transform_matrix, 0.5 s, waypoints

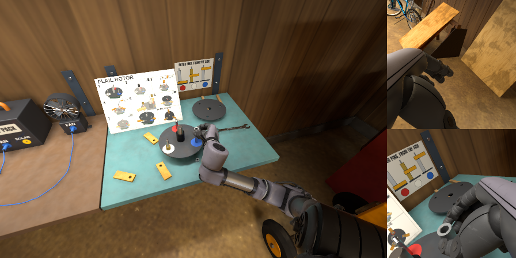R 460 -517 150, 83 -19 -52, -20 -98 4, 15, tips 15 31 124, 22 61 125, 5 61 125, -12 43 56, -28 40 51. L 538 459 343, 71 41 -57, 50 -87 0, 96, tips 15 12 123, 26 -105 124, 5 -106 125, -16 -106 122, -40 -102 103. Base. Head -58 45. Camera 203 -69 675, 37 -60 -71, -85 -53 0
right matrix: 0.514 -0.198 0.835 0.460 -0.069 -0.979 -0.190 -0.517 0.855 0.040 -0.517 0.150; gripper: 0.015; thumb: 0.015 0.031 0.124; index: 0.022 0.061 0.125; middle: 0.005 0.061 0.125; ring: -0.012 0.043 0.056; little: -0.028 0.040 0.051
left matrix: 0.496 0.500 0.710 0.538 0.286 -0.866 0.410 0.459 0.820 0.000 -0.572 0.343; gripper: 0.096; thumb: 0.015 0.012 0.123; index: 0.026 -0.105 0.124; middle: 0.005 -0.106 0.125; ring: -0.016 -0.106 0.122; little: -0.040 -0.102 0.103
base: 0.000 0.000 0.000
head: -1.016 0.784

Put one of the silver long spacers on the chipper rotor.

right matrix: 0.514 -0.198 0.835 0.460 -0.069 -0.979 -0.190 -0.518 0.855 0.040 -0.517 0.146; gripper: 0.000; thumb: 0.017 0.046 0.118; index: 0.021 0.052 0.122; middle: 0.005 0.055 0.123
left matrix: 0.496 0.500 0.710 0.537 0.286 -0.866 0.410 0.459 0.820 0.000 -0.572 0.343
